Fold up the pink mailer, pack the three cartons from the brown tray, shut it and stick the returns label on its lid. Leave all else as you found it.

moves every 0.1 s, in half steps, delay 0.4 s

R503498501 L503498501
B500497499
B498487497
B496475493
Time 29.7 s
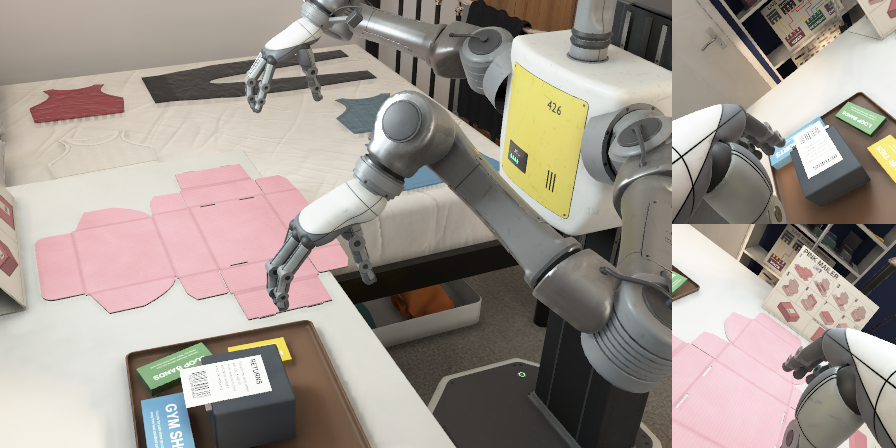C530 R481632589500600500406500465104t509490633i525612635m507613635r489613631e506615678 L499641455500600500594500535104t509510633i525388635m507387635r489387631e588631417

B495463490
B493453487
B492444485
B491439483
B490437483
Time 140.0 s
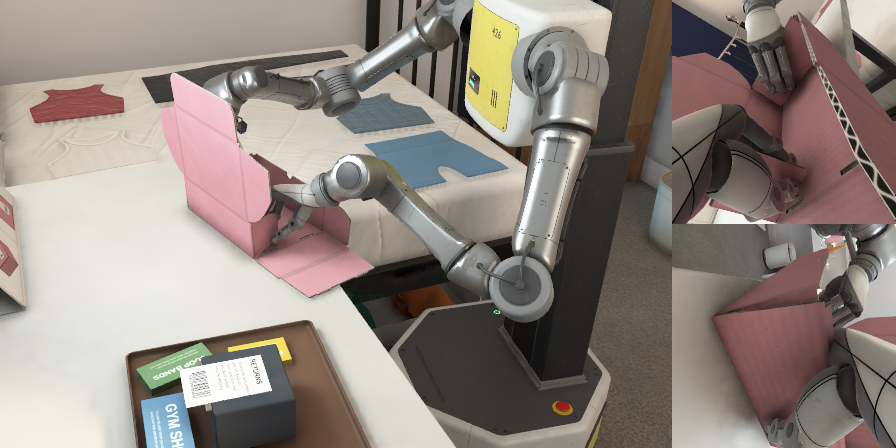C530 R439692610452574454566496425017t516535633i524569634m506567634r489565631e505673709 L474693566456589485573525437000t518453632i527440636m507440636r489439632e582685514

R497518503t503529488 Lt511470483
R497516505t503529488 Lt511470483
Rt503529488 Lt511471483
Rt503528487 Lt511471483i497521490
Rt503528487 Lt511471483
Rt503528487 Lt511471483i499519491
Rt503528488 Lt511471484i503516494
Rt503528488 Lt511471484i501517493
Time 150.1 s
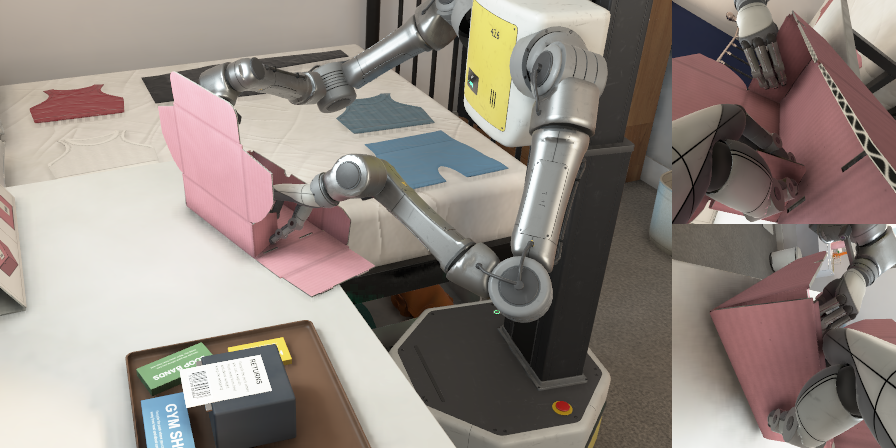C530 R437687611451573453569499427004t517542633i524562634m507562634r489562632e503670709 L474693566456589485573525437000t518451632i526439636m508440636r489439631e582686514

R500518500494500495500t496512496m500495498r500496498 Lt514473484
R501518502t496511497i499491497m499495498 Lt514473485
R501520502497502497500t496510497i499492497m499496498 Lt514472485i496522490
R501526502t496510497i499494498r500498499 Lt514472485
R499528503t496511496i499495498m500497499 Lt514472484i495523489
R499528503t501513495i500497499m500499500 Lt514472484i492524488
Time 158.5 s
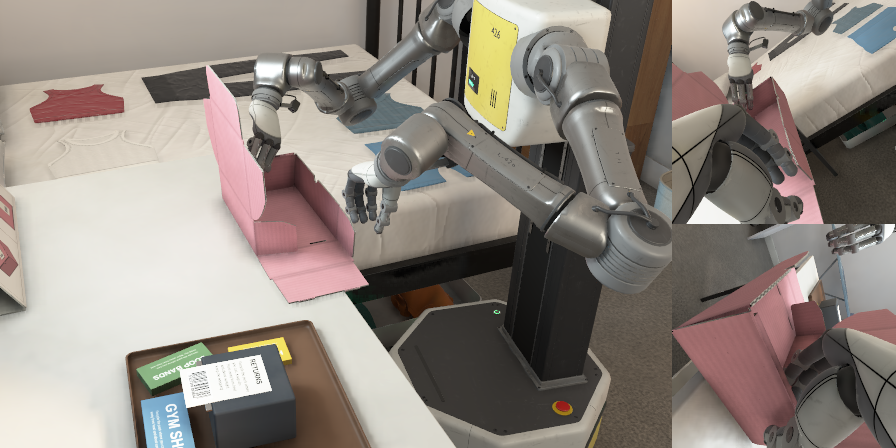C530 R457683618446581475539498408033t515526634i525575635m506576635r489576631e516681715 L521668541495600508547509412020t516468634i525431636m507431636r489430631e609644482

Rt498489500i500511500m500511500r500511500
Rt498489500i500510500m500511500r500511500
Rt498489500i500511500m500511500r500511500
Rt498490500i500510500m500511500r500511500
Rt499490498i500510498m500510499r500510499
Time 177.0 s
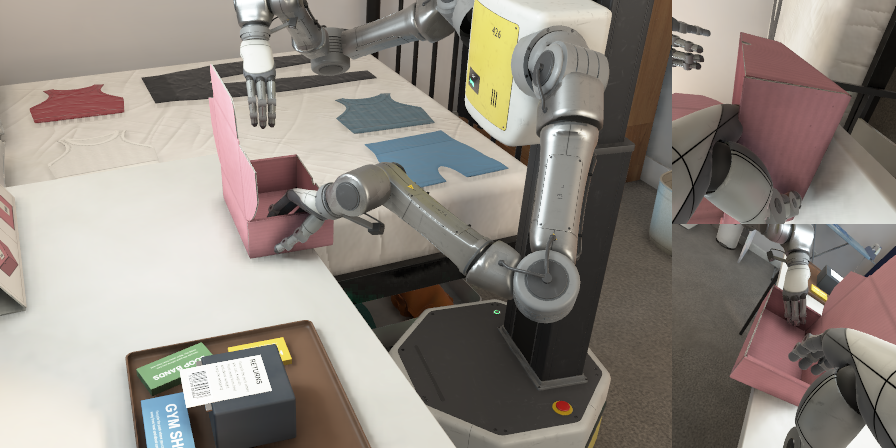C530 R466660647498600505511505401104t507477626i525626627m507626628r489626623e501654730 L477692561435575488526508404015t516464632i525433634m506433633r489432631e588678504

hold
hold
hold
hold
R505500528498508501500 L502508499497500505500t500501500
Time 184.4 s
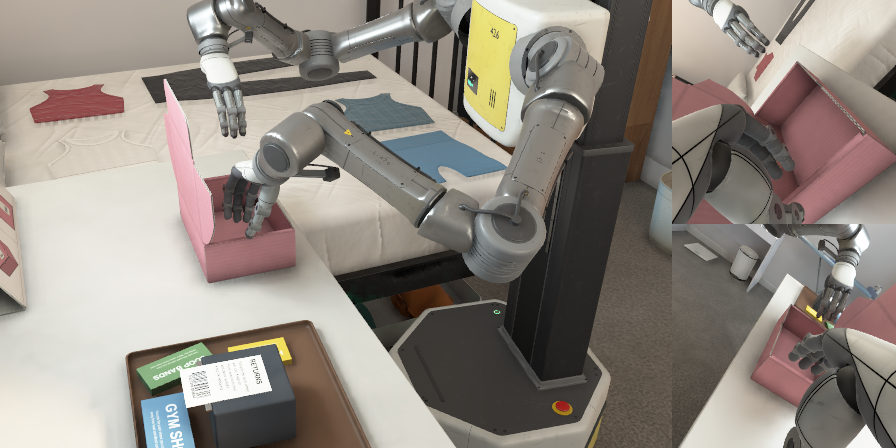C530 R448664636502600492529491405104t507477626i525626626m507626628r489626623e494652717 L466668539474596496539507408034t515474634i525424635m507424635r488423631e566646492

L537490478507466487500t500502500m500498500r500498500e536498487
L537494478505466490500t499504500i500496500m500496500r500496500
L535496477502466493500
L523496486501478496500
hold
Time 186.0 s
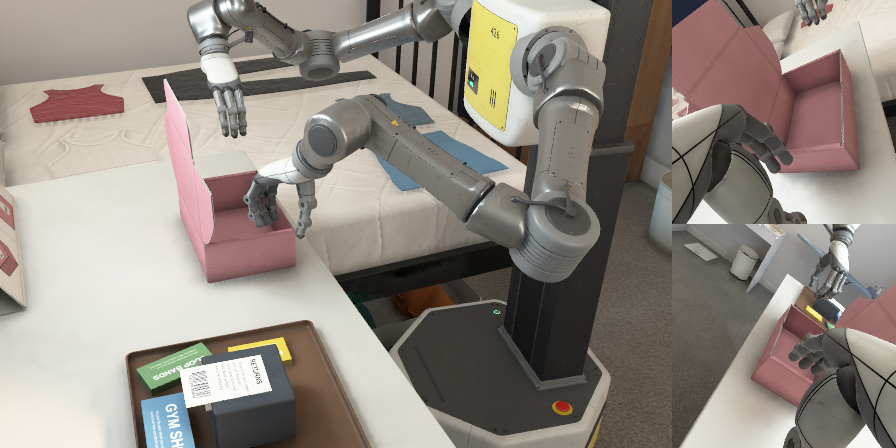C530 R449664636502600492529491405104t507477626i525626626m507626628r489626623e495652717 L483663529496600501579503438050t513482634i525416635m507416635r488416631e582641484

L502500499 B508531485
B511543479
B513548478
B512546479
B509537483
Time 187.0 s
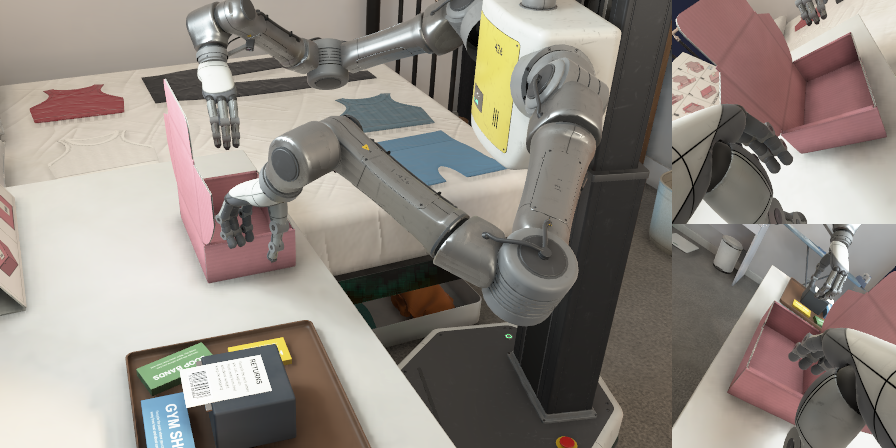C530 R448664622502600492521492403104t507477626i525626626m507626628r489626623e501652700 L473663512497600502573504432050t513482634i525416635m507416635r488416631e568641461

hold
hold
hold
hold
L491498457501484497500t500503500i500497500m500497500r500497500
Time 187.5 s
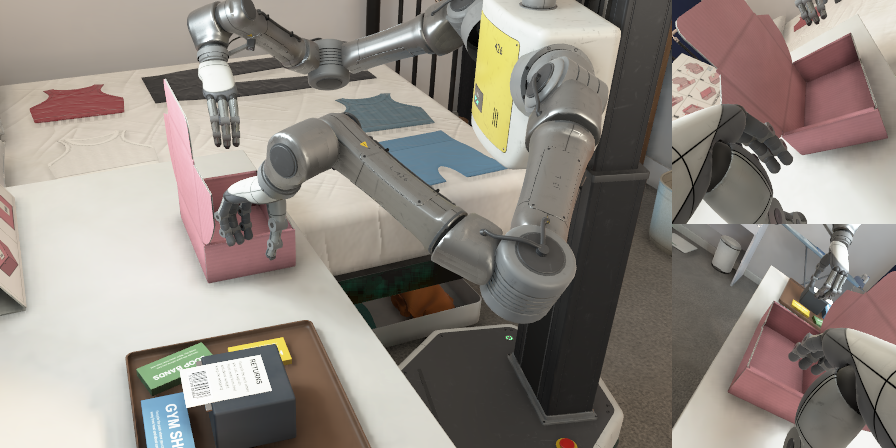C530 R448664623501600491521491403104t507477626i525626626m507626628r489626623e501652699 L472663513497600501573503432050t513482634i525416635m507416635r488416631e567641460

L479498408503468497500t500502500i500499500m500499500r500499500
L475500388503462497500t499504500i500496500m500496500r500496500
L475500388503462497500t500501500i500499500m500499500r500499500
L476498390503462497500t499504500i500496500m500496500r500495500
L476498390503462497500t500501500i500499500m500499500r500499500
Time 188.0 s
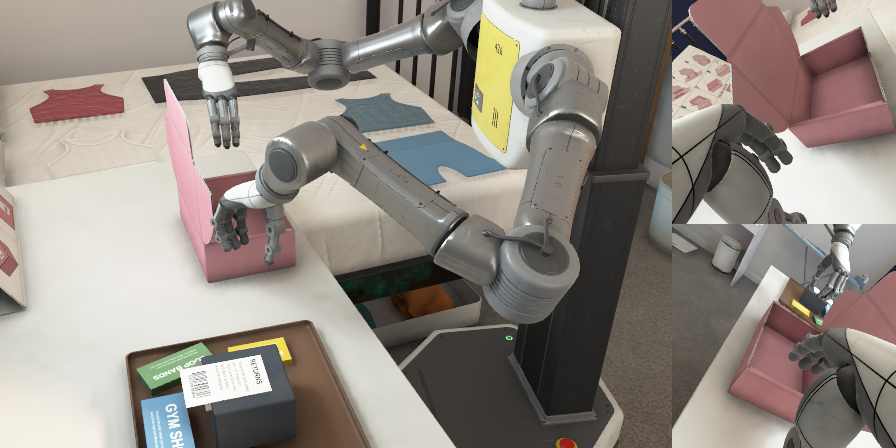C530 R448664623501600491521491403104t507477626i525626626m507626628r489626623e501652699 L471663507498600502578503438052t513483634i525415635m507415635r488414631e568640459

L476498390502462499500t499504500i500496500m500496500r500496500
L476500390502462499500t500501500i500499500m500499500r500499500
L476500390502462499500t499504500i500496500m500496500r500496500
L475500395500462500500t500501500i500499500m500499500r500499500
L476500398500464500500t499504500i500496500m500496500r501496500
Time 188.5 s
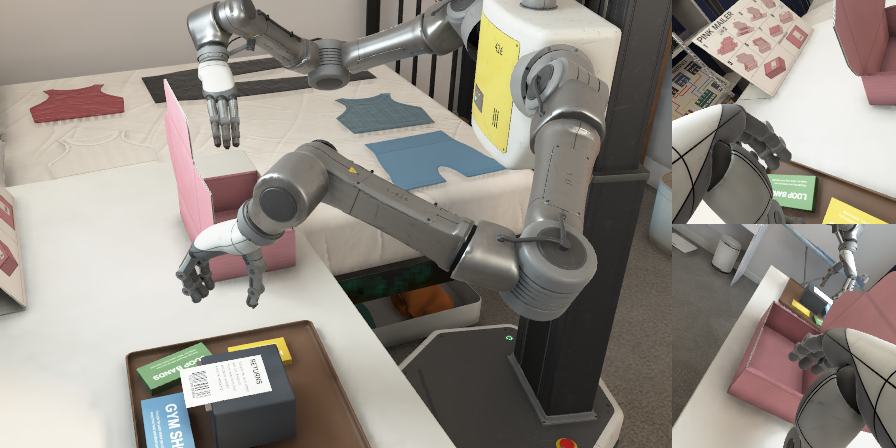C530 R448664623501600491521491403104t507477626i525626626m507626628r489626623e501652699 L464663477500600506595502468059t512487634i525411635m507411635r488411631e572637457

L478500402500466500500t500501500i500499500m500499500r501499500
L481504405500466500500t499504500i500496500m500496500r500496500
L480508410498468501500t499504500i500496500m500496500r500496500
L481520414496470501500
L482538422496472501500
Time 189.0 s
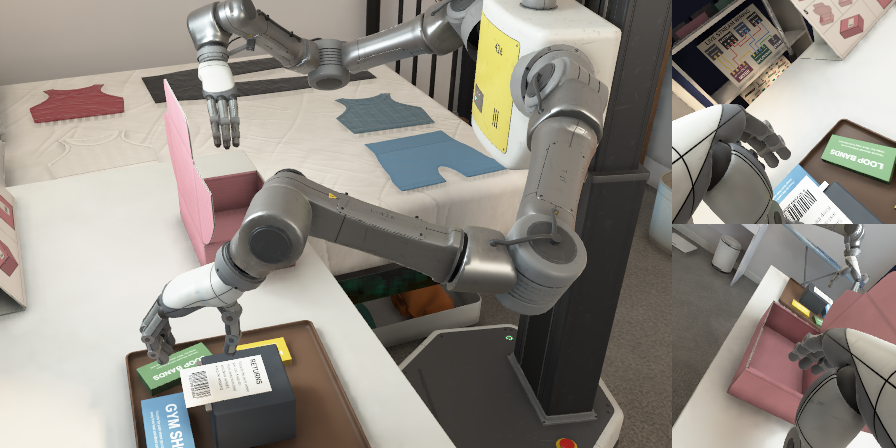C530 R448664623501600492521491403104t507477626i525626626m507626628r489626623e501652699 L457664449499600509600501501067t512491634i525407635m507407635r489406631e568635458

L490564449496480501500
L497576476
L500554494
hold
hold
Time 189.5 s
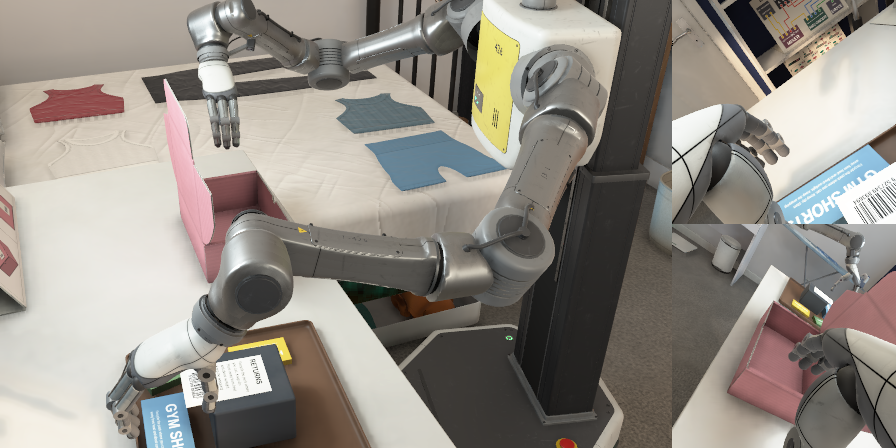C530 R448664623501600492521491403104t507477626i525626626m507626628r489626623e501652699 L452670426497600509596501527076t511495634i525403635m507403635r489402631e559634461

L503496503
L503502503
L503520503500498500500
L504538505
L504542505
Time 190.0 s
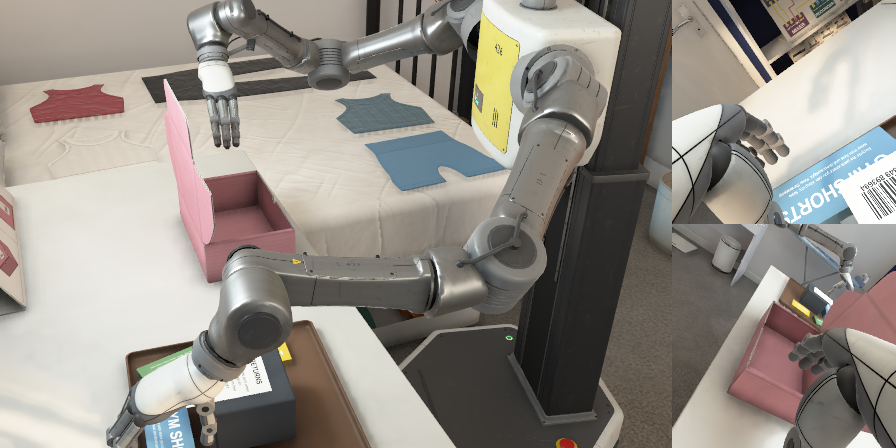C530 R448664623501600491521491403104t507477626i525626626m507626628r489626623e501652699 L451680424496600507596502529076t511495634i525403635m507403635r489402631e558639463

L503536503t500498500i500501500m500502500r500501500
L503520503t501495500i500505500m500505500r500505500
L503506503t501492500i500508500m500509500r500508500
Lt502490500i500510500m500510500r500510500
Lt502489500i500511500m500511500r500511500
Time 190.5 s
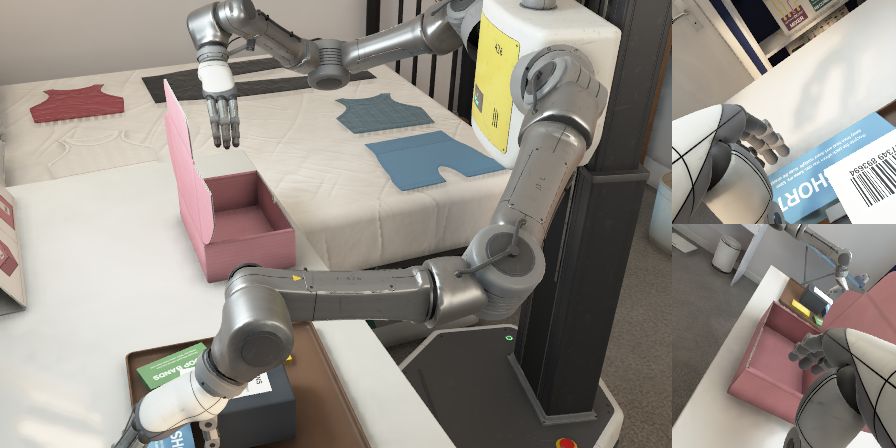C530 R448664623501600492521491403104t507477626i525626626m507626628r489626623e501652699 L452688424496600508595501530076t511495634i525403635m507403635r489402631e558642464

Lt502490500i500511500m500503500r500511500
Lt500497500i500501500m500499500r500501500
Lt500489499i499502500m500500499r500501500
Lt501482498i499506499m500503499r500502499
Lt501482498i499508499r500502499
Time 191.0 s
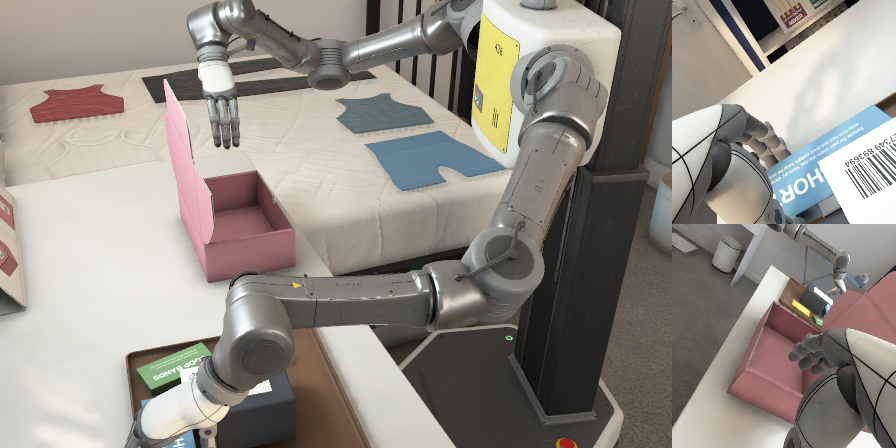C530 R448664623501600492521491403104t507477626i525626626m507626628r489626623e501652699 L452690424496600507595501530056t513486634i525414636m507414635r489414632e558644464

L501494502t501481497i499511498m500507499
L501484502t501482497
L501472502t501482498
L493462498t501482498i500510499
L484458497t501482497
L480452496t501481497m499505500
L482442495t501481497
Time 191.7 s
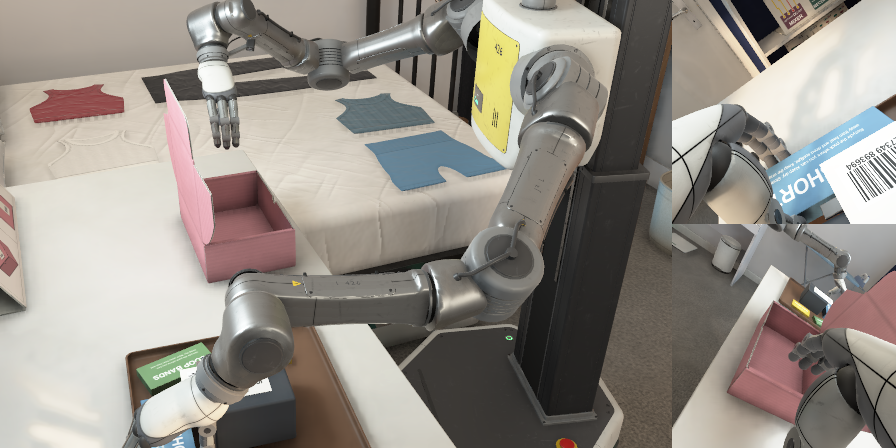C530 R448664623501600492521491403104t507477626i525626626m507626628r489626623e501652699 L452688424496600507595501530054t513485634i525414635m507414635r489414631e558643464

L491422497t501482497
L498410501t501482497
L503436503t501482498m500506499
Lt500482498
L503496501t500482498
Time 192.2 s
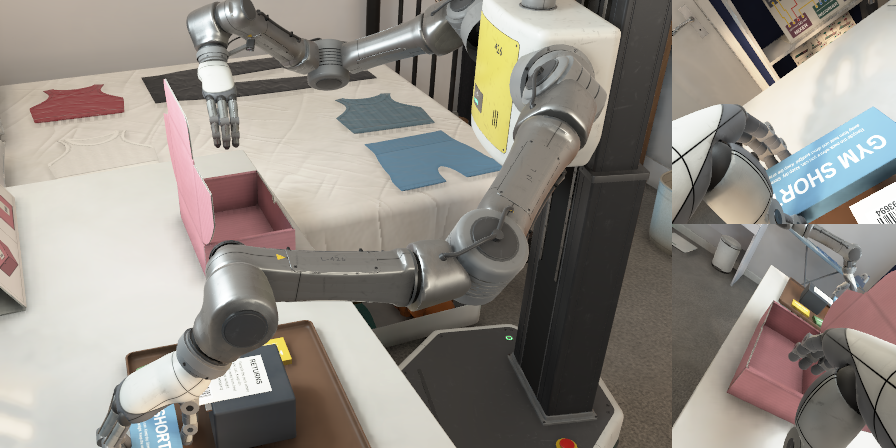C530 R448664623501600492521491403104t507477626i525626626m507626628r489626623e501652699 L447676423496600508595501530055t513485634i525414635m506414635r489414631e552637465

Lt500482497
L507494508t500482497
L528486542503498501500t500482497
L549480577505498503500t500482497e580520467
L562480596505498503500t500482497
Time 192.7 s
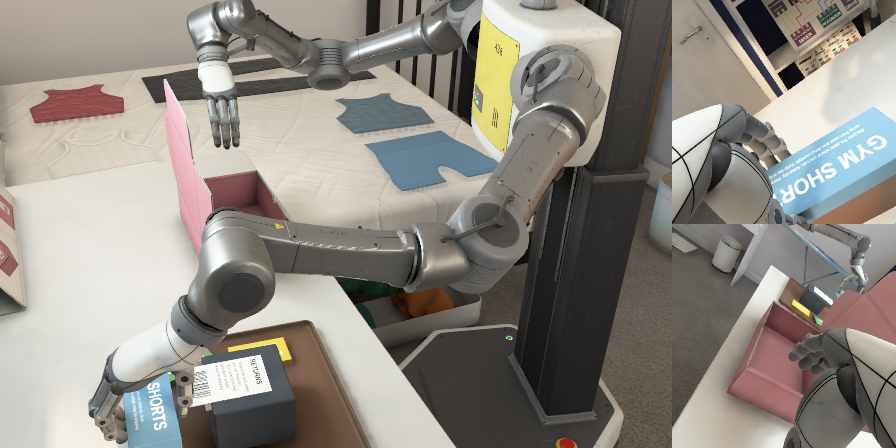C530 R448664623501600492521491403104t507477626i525626626m507626628r489626623e501652699 L447666422496600507595501530055t513485634i525414635m507414635r489414631e551632464

L563482600504498501500t500482497
L558488599506498500500t500482498
L557492600506496498500t500482498
L558496599t500482498
L560498598502498499500t500482497
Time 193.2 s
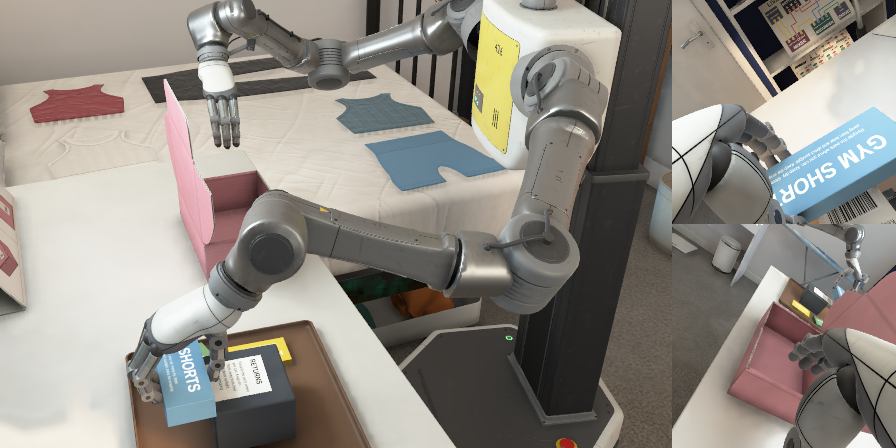C530 R448663623501600491521491403104t507477626i525626626m507626628r489626623e501652699 L457663438494599509595503532054t513485634i525414635m507414635r489414631e566635458

L560498598502498499500t500482497
L559498601504496499500t500482497
L553498603t500482497r500502500
L543498604501498497500t500482497
L525498605501498497500t500482497
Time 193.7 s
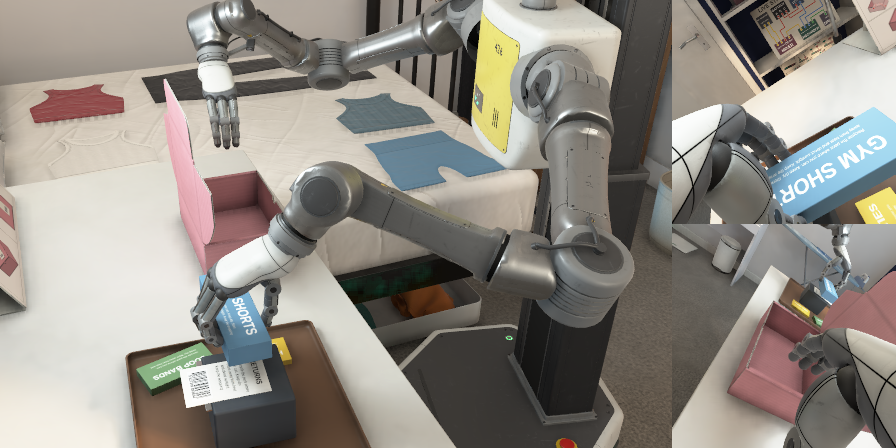C530 R448664623502600491521491403104t507477626i525626626m507626628r489626623e501652699 L472662464493599510594503535054t513485634i525414635m507414635r489414631e583637455

L509498608t500482498
L497500610t500482498
L491502612502500499500t500482498
L484502614t500482497
L479502612t500482497
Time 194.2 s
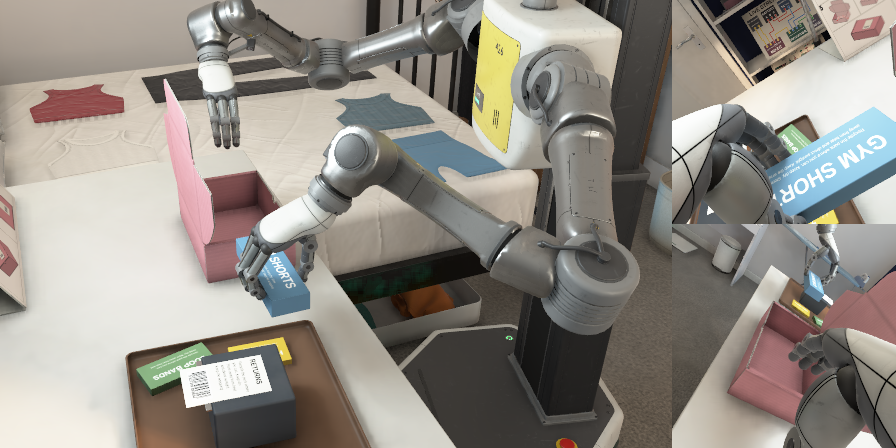C530 R448664623501600492521491403104t507477626i525626626m507626628r489626623e501652699 L482662491493599510593502538054t513485634i525414635m507414635r489414631e586641455

L472500610t499482497
L465500608t499482497
L460502607t499482497
L458502606t499482497
L455500602t499482498e410490568
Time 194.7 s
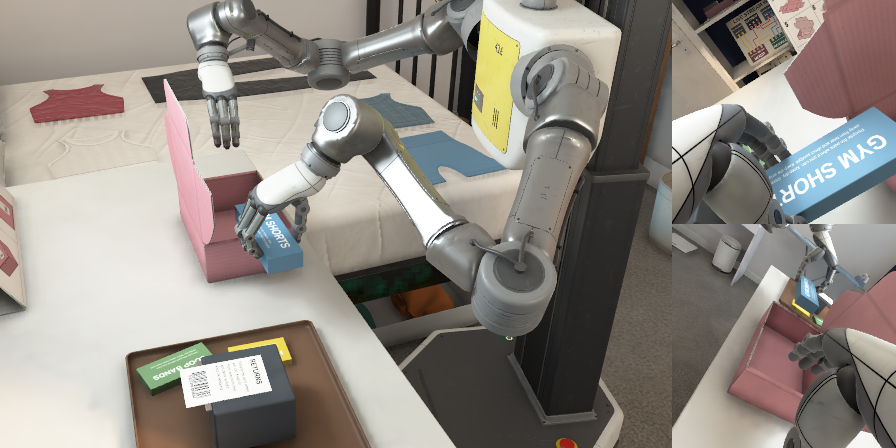C530 R448664623501600492521491403104t507477626i525626626m507626628r489626623e501652699 L478663520494599511592502538055t513485634i525414635m507414635r489414631e564649464

L454500600t499482498e417474562
L456506594t499482498e428482565
L461516583t499481497e446502567
L468544565t499481497e471522555
L478574545t499482497e495536537
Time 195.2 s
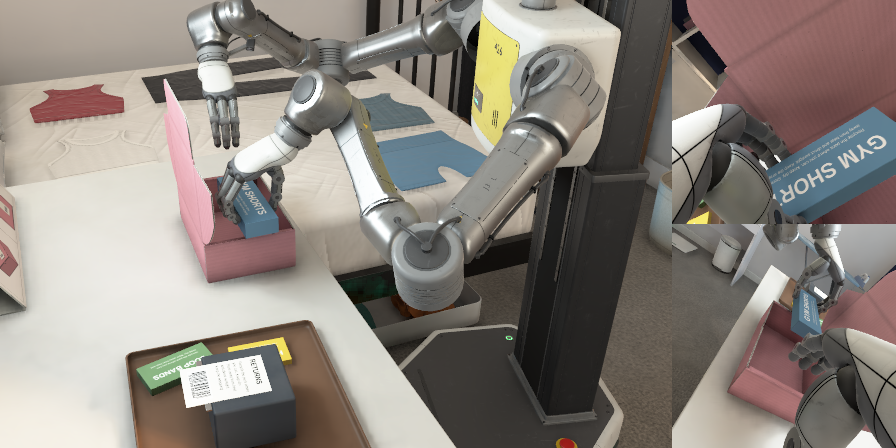C530 R448664623501600492521491403104t507477626i525626626m507626628r489626623e501652699 L466664548494599510592502538055t513485634i525415635m507414635r489414631e538653483

L490592520t499482497e516544516
L499590504t499482497e526544504
L503570497t499482497
L503546495t499486498i499507499m500504499r500501500
L503524497t500495500i500502500m500501500
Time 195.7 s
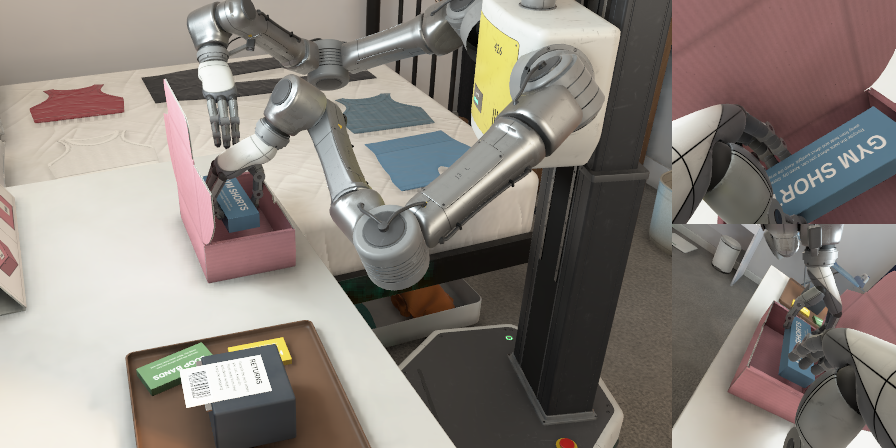C530 R448664623501600491521491403104t507477626i525626626m507626628r489626623e501652699 L457676566494599510593501538054t513485634i525414635m507414635r489414631e526654498

Lt500501500i500499500m500499500r500499500
L502500499
Li500499500m500499500r500499500
L502496499t500501500i500499500m500499500r500498500
L502496499t500502500i500497500m500497500r500497500
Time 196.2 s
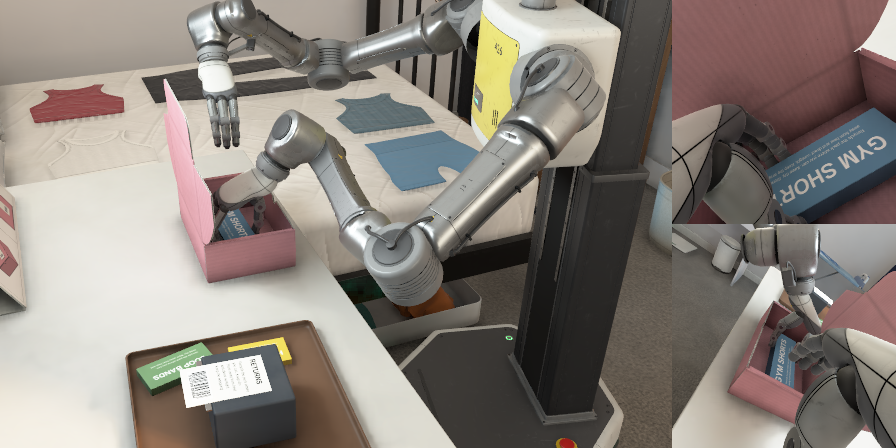C530 R448664623501600491521491403104t507477626i525626626m507626628r489626623e501652699 L457690566494599511593502538056t513486634i525414636m507414635r489414631e531662498

Lt499506500i500494500m500494500r500493500
Lt499505500
Lt500503500
Lr500499500
L501498497
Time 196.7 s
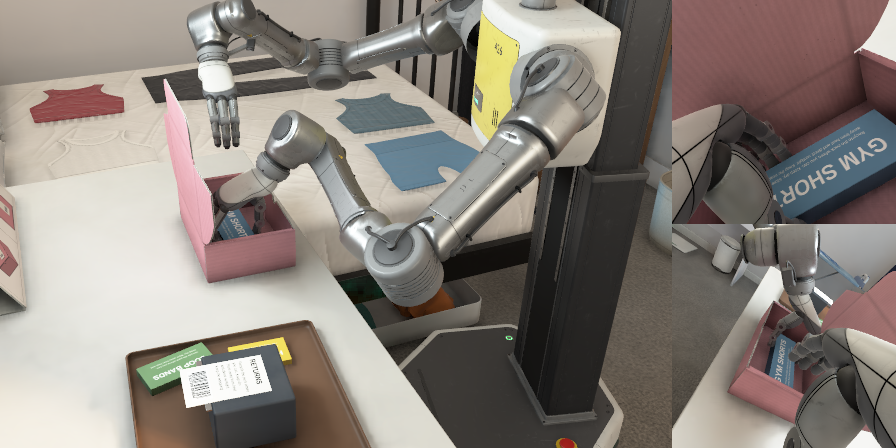C530 R448664623501600491521491403104t507477626i525626626m507626628r489626623e501652699 L456690566494599511593502538062t512489634i525411636m507411635r489410631e531662498

hold
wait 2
L502482499
L504460499
L503428497
L505408494e472454496
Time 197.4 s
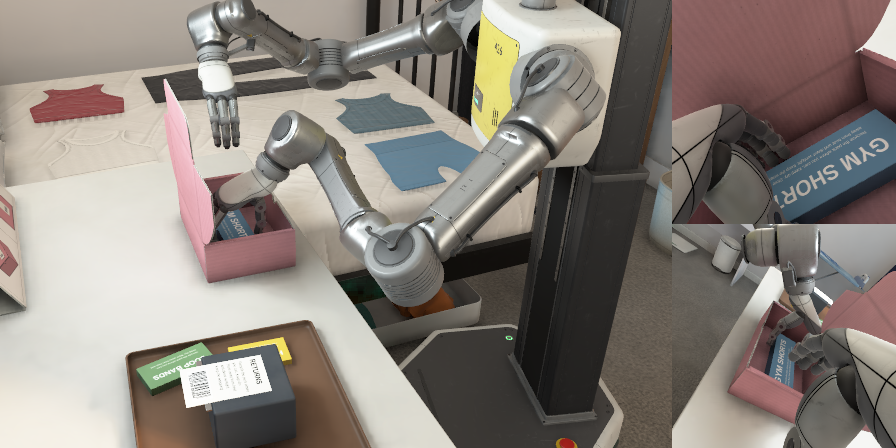C530 R448664623501600491521491403104t507477626i525626626m507626628r489626623e501652699 L456690566494599511593502538070t512492634i525407636m507406635r489405631e531662498

L512416490
L517436480499504498500t500499500r500501500
L530456457499516498500
L544468432500526500500
L553476414500530500500i500501500m500501500
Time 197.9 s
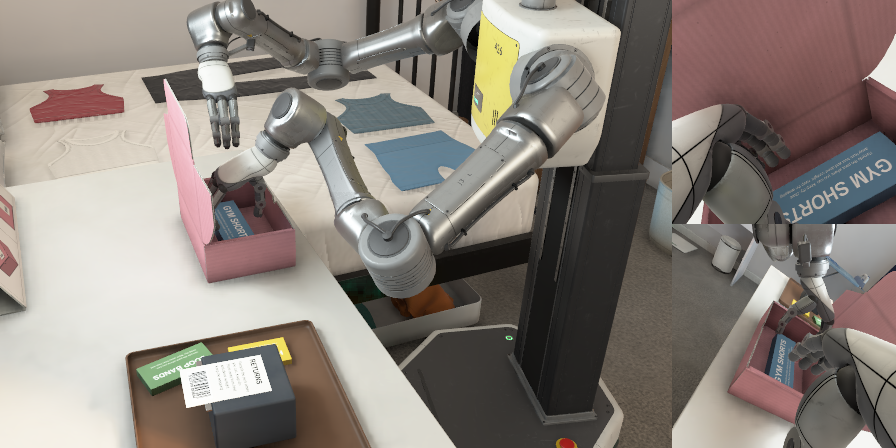C530 R448664623501600491521491403104t507477626i525626626m507626628r489626623e501652699 L457677566493599511593502538070t512492634i525407636m507406635r489405631e527656497

L557482409500534500500e593468397
L555486407500536500500
L553488408500538500500t500499500r500501500
L550490413499538498500t500495500i500502500m500501500
L545492417501538497500t500499500i500501500
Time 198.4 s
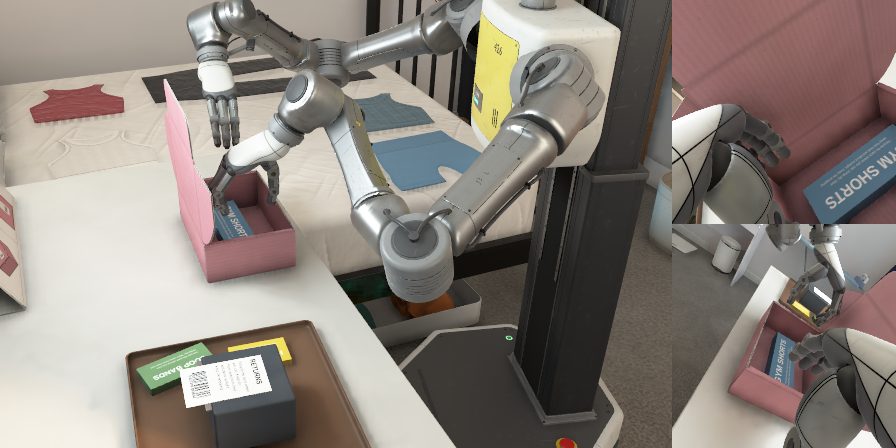C530 R448664623501600491521491403104t507477626i525626626m507626628r489626623e501652699 L466665552495599512597502523069t512492634i525407636m507406635r489406631e537650482

L532496421502538499500
L516498424500536500500i500499500
L487498425500536500500
L457498423500534500500
L433500427500532500500
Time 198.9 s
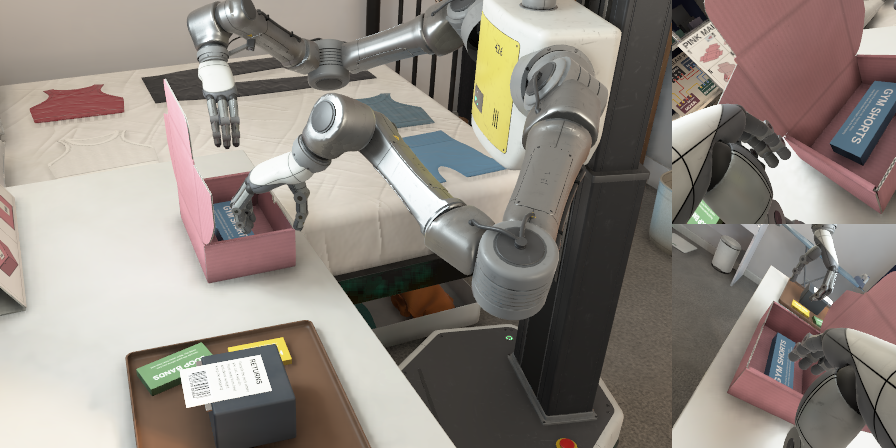C530 R448664623501600491521491403104t507477626i525626626m507626628r489626623e501652699 L479662529500599512599501488065t512489634i525408636m507408635r489407631e565638459

L423500430500530500500
L420500431500528500500
L418500432498526501500
L418502433499526503500
L422504432499528503500
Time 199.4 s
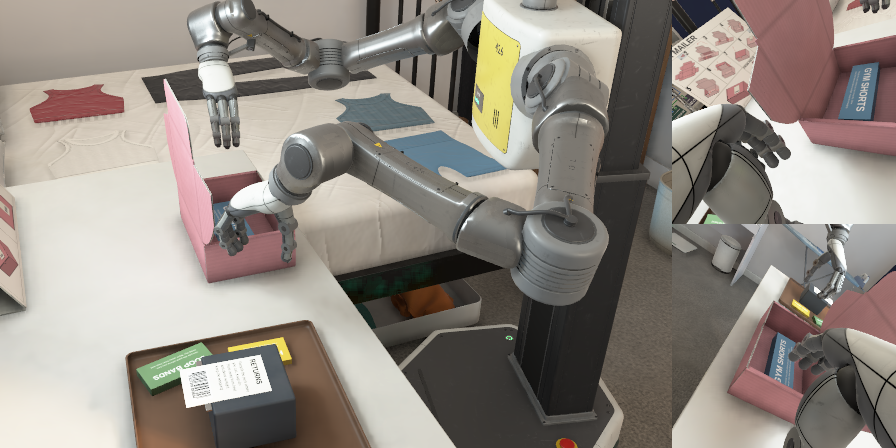C530 R448664623501600491521491403104t507477626i525626626m507626628r489626623e501652699 L473663508504599512590501456066t512490634i525408636m507408635r489407631e572629455

L434506429496530501500
L446512427496530501500
L466536433496528501500
L486562443496524501500
L499580465496516501500
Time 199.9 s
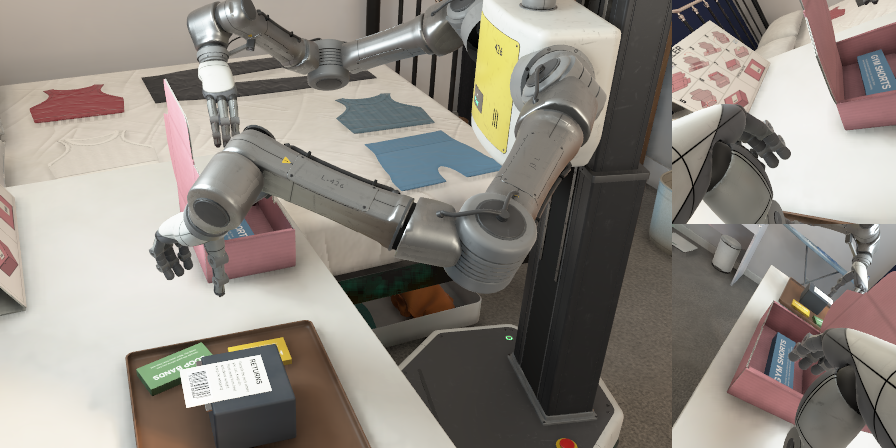C530 R448664623501600492521492403104t507477626i525626626m507626628r489626623e501652699 L451664489507599512576502435066t512490634i525408636m507408635r489407631e551630464

L503580489
L504552499
R503498501 L504516501
hold
hold
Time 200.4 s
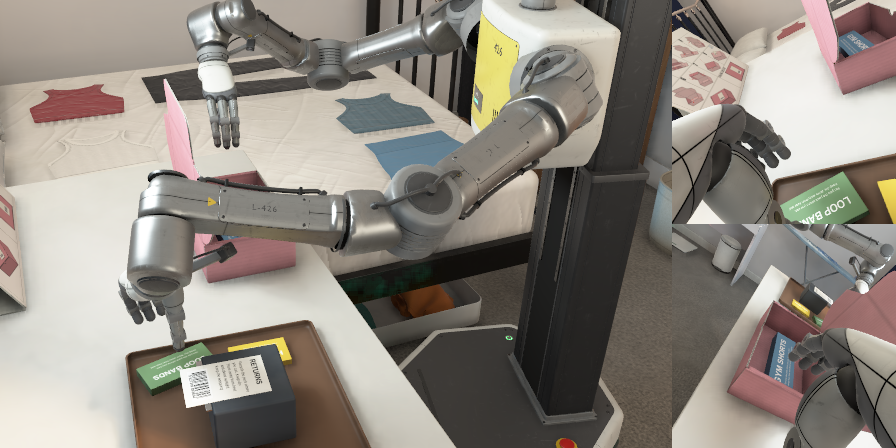C530 R448664623501600492521491403104t507477626i525626626m507626628r489626623e501652699 L442676474508599510558504419066t512490634i525408636m507408635r489407631e531628478

hold
hold
L504498505
L506496506
L506496505
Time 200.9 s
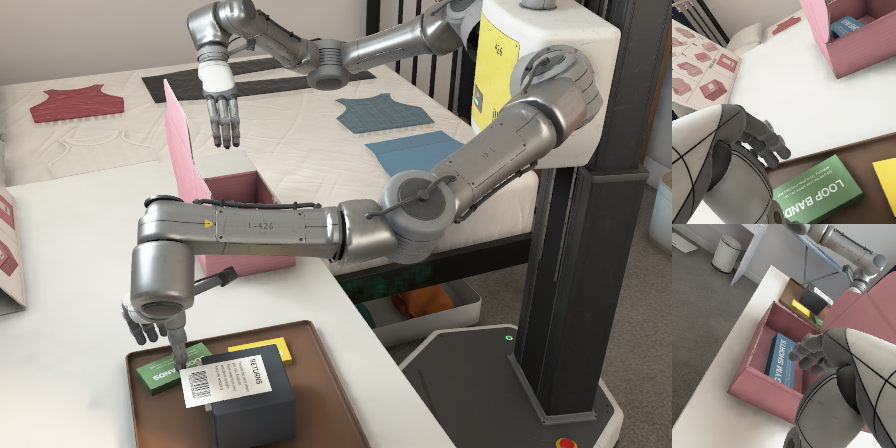C530 R448664623501600491521491403104t507477626i525626626m507626628r489626623e501652699 L442683473509599509558502419066t512490634i525408636m507408635r489407631e530630480

hold
hold
L501518502
L497540499
L498546501
L501536504t500498500i500501500m500502500r500502500
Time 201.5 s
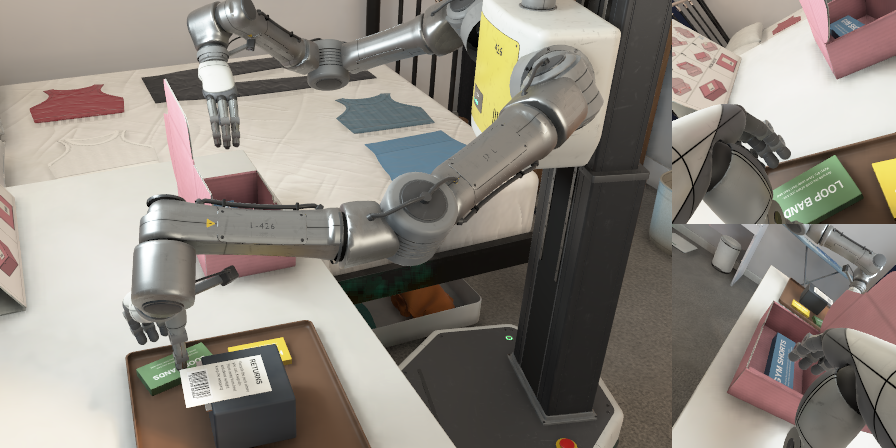C530 R448664623501600491521491403104t507477626i525626626m507626628r489626623e501652699 L443683473509599509558502419066t512490634i525408636m507408635r489407631e531631479

L505518503t501495500i500505500m500505500r500505500
L505504503t501492500i500508500m500508500r500508500
Lt502490500i500510500m500510500r500510500
Lt502489500i500511500m500511500r500511500
Lt500499500i500501500m500500499r500505500
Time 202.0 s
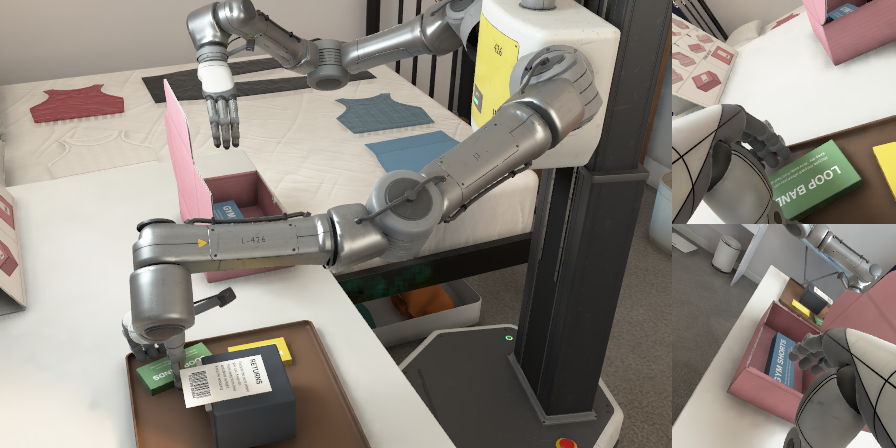C530 R448664623501600492521491403104t507477626i525626626m507626628r489626623e501652699 L441692473509599509558502419066t512490634i525408636m507408635r489407631e526632484

Lt500492499i499501499m500500499r500501500
Lt501485498i499503499m500500499r500501500
L506494505t501484498i499506499m500502500
L506480505t501484498i500509499m500505499
L506464505t501485498m500506499r500503499
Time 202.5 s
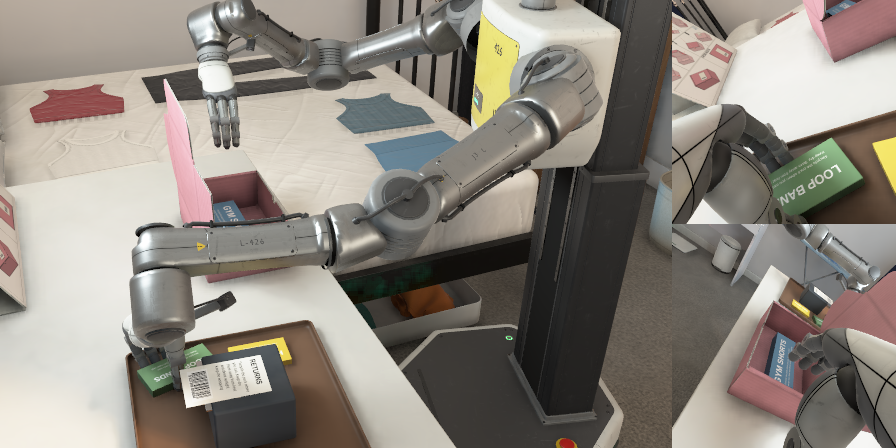C530 R448664623501600491521491403104t507477626i525626626m507626628r489626623e501652699 L441693473509599509558502419052t513485634i525417636m507417636r489418632e526632485

L506444505t501485498
L505426503t501485498
L505408503t501485498r500502500e498456488
L503402503t501485498
L506434505t501485498
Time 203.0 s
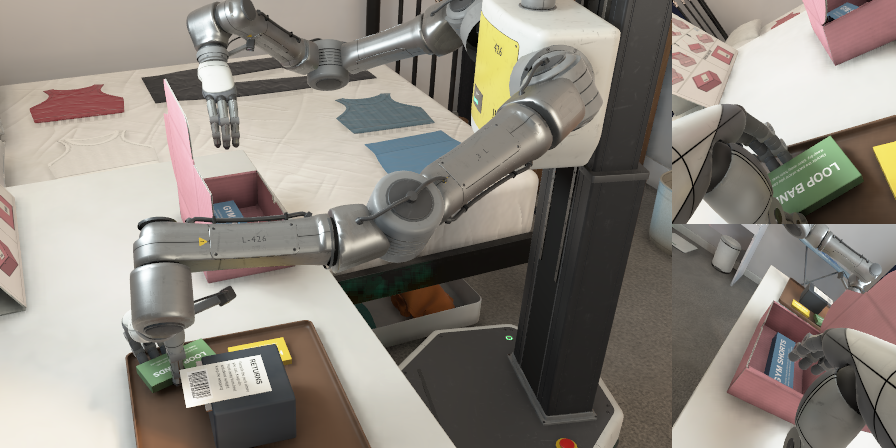C530 R448664623501600491521491403104t507477626i525626626m507626628r489626623e501652699 L441689473509599508558502419050t513483634i525416635m507416635r489416632e528632483

L504474505t501485498
Lt501485498
Lt501485498
L508496504t501485498
L529494518500494500500t501485498
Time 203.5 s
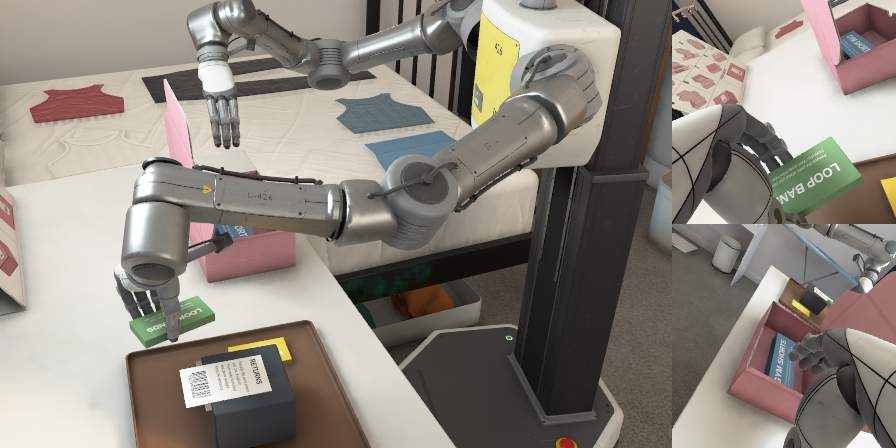C530 R448664623501600491521491403104t507477626i525626626m507626628r489626623e501652699 L442669473508599508558502419050t513483634i525417635m507416635r489416632e530624478

L552492532500486500500t501485498
L567492540500484500500t501485498
L577490551500480500500t501485498
L585490563502474499500t501485497
L587490571503470501500t501485497e608496449
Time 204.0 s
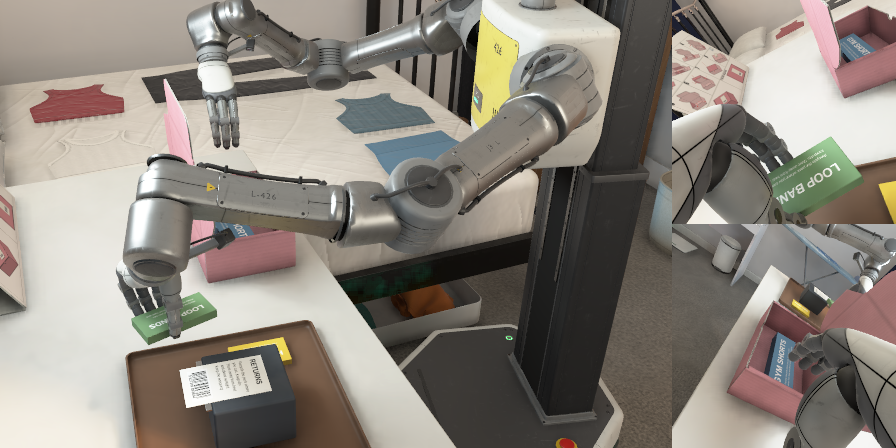C530 R448664623502600491521491403104t507477626i525626626m507626628r489626623e501652699 L443669474509599508559502420050t513483634i525417635m507416635r489416632e534626475

L582490573503468501500t500485498
L567494573502466499500t500485498
L552496572504464499500t500485498i499508499
L541498569504464499500t500484498m499504499
L534498569502462499500t500484498
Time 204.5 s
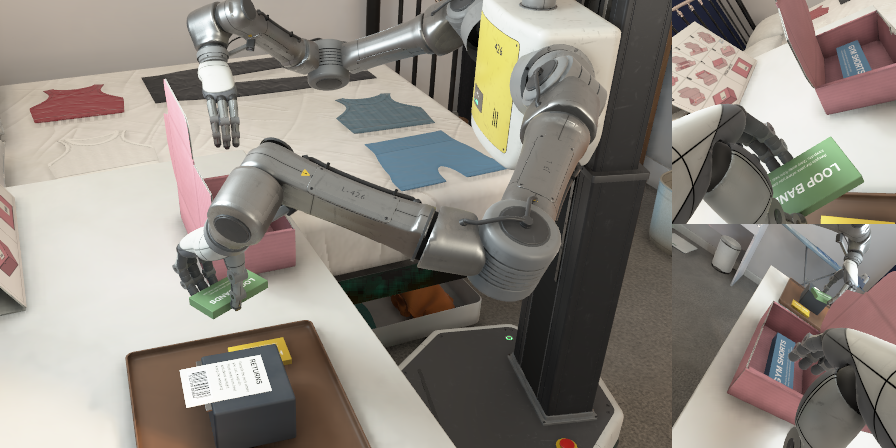C530 R448664623502600491521491403104t507477626i525626626m507626628r489626623e501652699 L463667488506599509575501434050t513483634i525417635m507416635r489416632e563630458

L528498569500462500500t500484498
L522498571500462500500t500484498
L510498572502462499500t500484498
L499498576503464501500t500485498r500503499
L486498582500464500500t500485498
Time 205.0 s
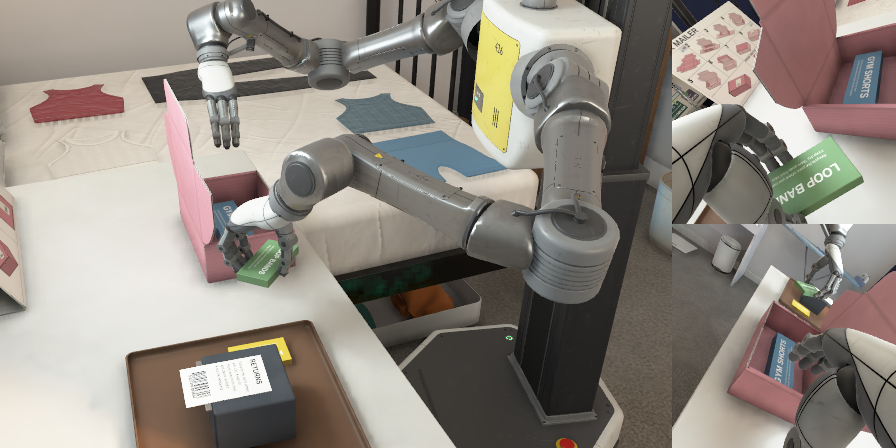C530 R448664623502600491521491403104t507477626i525626626m507626628r489626623e501652699 L476666507503599511593501463050t513483634i525417635m506416635r489416632e577628454

L475498586500464500500t500484497
L465498595500466500500t500484497r500502500
L460500601500468500500t500485498
L457502604500470500500t500485498
L456502606498472501500t500485498
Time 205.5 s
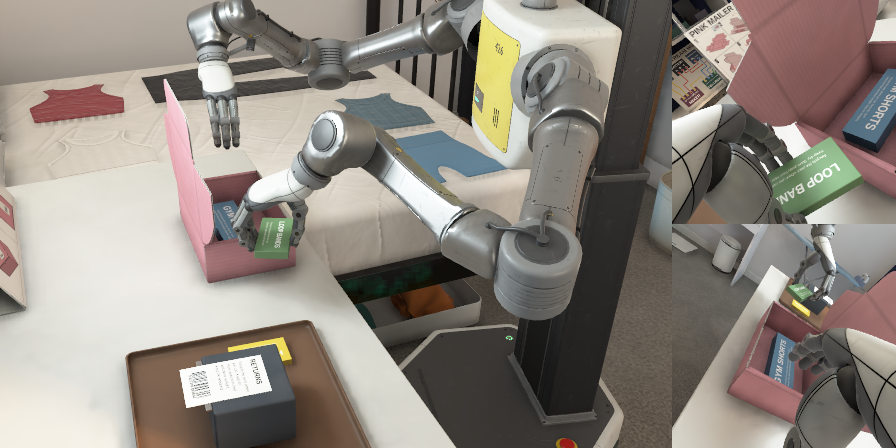C530 R448664623501600492521491403104t507477626i525626626m507626628r489626623e501652699 L477666526499599512600502497050t513483634i525417635m506416635r489417631e566639459

L453502605498478501500t500484498
L452504601500484500500t500484498
L452516595500490500500t499484498
L456532587t499484498e450508581
L467558563t499484498e477518553
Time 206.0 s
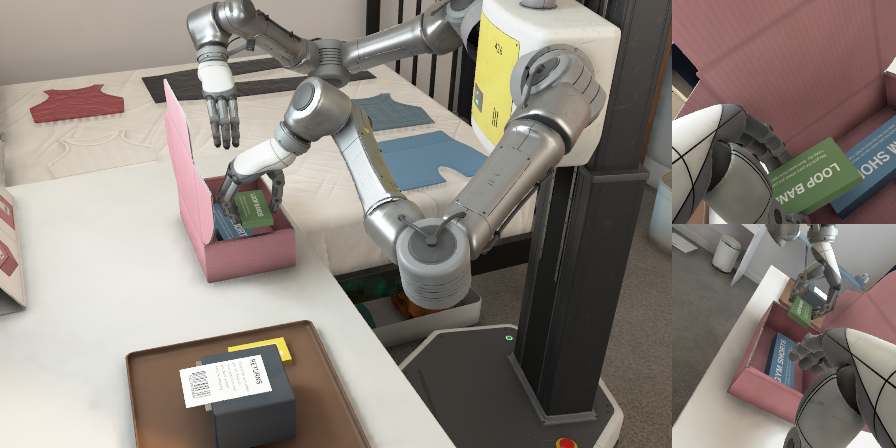C530 R448664623501600492521491403104t507477626i525626626m507626628r489626623e501652699 L466667552495599512596502527050t513483634i525417635m506416635r489417631e537650482

L480576536t499484497e501532531
L492570513t499484497e512532513
L501548502t499488498i500506499
L503526497t500495500i500502500m500501500r500501500
L503512497t500500501i500499500m500499500r500499500
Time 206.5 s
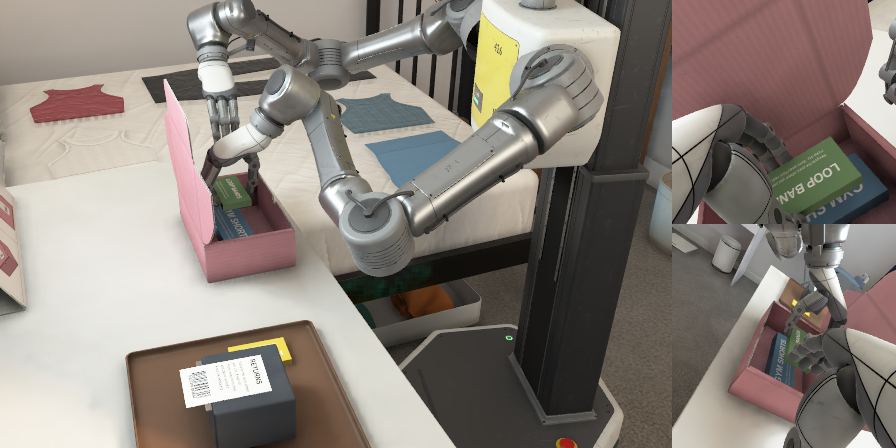C530 R448664623501600491521491403104t507477626i525626626m507626628r489626623e501652699 L454674576495599510594501535050t513483634i525417635m506416635r489417631e521653505

Lt500501500
L501498497i500499500m500499500r500499500
Lt500500499i500499500m500499500r500499500
Lt500502500i500497500m500497500r500497500
Lt499506500i500494500m500494500r500493500
